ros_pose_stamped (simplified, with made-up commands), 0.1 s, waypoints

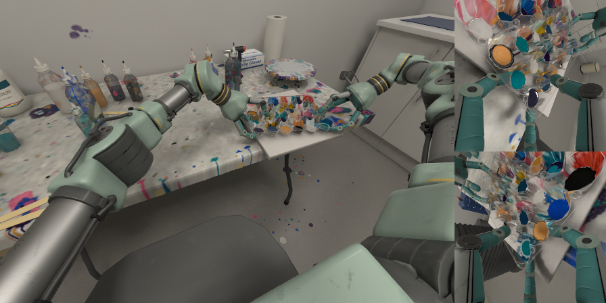R 457 -574 56, 23 70 -68, -11 -67 -73, 73, tips 0 -45 146, 39 21 146, -39 22 146. L 525 -323 62, -13 -70 -70, -23 -67 71, 78, tips 0 45 146, 41 -23 146, -41 -24 147. Camera 100 -36 436, 64 -28 -72, -40 -92 0
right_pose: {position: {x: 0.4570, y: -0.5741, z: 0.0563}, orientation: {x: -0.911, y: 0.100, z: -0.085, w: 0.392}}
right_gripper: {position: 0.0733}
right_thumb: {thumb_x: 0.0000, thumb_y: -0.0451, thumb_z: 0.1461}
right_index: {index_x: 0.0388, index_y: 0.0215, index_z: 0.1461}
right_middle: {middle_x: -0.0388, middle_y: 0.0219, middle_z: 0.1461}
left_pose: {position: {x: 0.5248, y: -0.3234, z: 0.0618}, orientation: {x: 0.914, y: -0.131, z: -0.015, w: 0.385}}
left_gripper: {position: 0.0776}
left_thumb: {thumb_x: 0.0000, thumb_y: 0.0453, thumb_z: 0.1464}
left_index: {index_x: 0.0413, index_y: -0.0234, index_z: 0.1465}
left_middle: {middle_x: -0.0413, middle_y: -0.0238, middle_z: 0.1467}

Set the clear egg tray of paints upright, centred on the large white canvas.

right_pose: {position: {x: 0.4572, y: -0.5738, z: 0.0561}, orientation: {x: -0.911, y: 0.099, z: -0.084, w: 0.392}}
right_gripper: {position: 0.0592}
right_thumb: {thumb_x: 0.0000, thumb_y: -0.0430, thumb_z: 0.1461}
right_index: {index_x: 0.0373, index_y: 0.0195, index_z: 0.1461}
right_middle: {middle_x: -0.0378, middle_y: 0.0199, middle_z: 0.1461}
left_pose: {position: {x: 0.5240, y: -0.3234, z: 0.0623}, orientation: {x: 0.914, y: -0.129, z: -0.015, w: 0.385}}
left_gripper: {position: 0.0636}
left_thumb: {thumb_x: 0.0000, thumb_y: 0.0443, thumb_z: 0.1461}
left_index: {index_x: 0.0388, index_y: -0.0224, index_z: 0.1465}
left_middle: {middle_x: -0.0393, middle_y: -0.0223, middle_z: 0.1467}
